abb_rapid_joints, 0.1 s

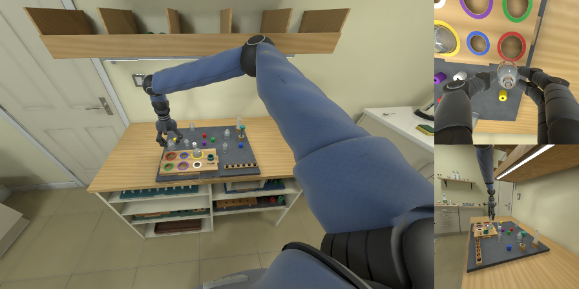R joints 104 15 -113 86 -71 12 83, 856 0 100, 6 1 -100, 21 98 2, 40, tips 0 -32 176, 15 32 178, -15 30 178. Torso joints 711. Base. Head -20 41. Camera 138 -33 674, 70 -26 -66, -34 -94 0
MoveAbsJ [104.1,15.4,-112.7,85.8,-70.7,11.7,82.6], vmax, fine, tool0;
g_MoveTo 40.5;
Set_thumb [0.0,-31.8,176.4];
Set_index [15.2,32.2,178.2];
Set_middle [-15.2,30.1,177.7];
Set_torso [710.7];
Set_base [0.0,0.0,0.0];
Set_head [-20.2,41.1];

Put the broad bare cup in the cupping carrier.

MoveAbsJ [105.0,15.0,-114.1,89.3,-69.1,14.6,86.3], vmax, fine, tool0;
g_MoveTo 25.7;
Set_thumb [0.0,-19.3,173.1];
Set_index [15.2,21.7,175.5];
Set_middle [-15.2,21.6,175.8];
